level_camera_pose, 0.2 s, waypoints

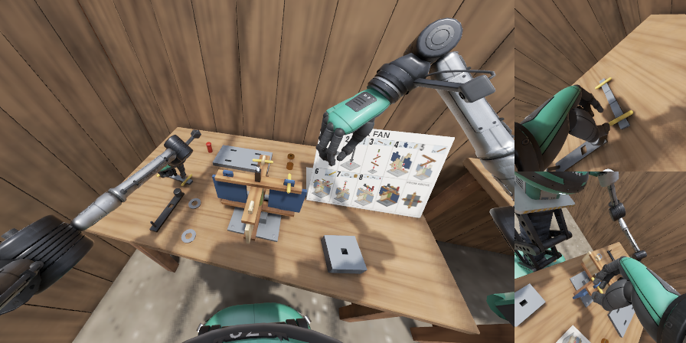R 177 256 287, 0 100 0, -96 0 -28, 11, tips 15 34 124, 24 60 125, 7 60 125, -10 40 66, -21 39 60. L -318 520 470, 3 100 7, 92 0 -38, 13, tips 15 -27 124, 16 -67 125, 6 -44 74, -10 -40 66, -21 -39 60. Base. Head -3 41. Camera 592, 0 73 69, 100 -1 0
R544564322500600500404500472011t500500500i500500500m500500500r500500500l500500500 L421630367503600507592500462013t500500500i500500500m500500500r500500500l500500500 B500500500 E500500

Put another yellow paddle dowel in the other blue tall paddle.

Rt500499500m500501500 L420631368503600507592500462013
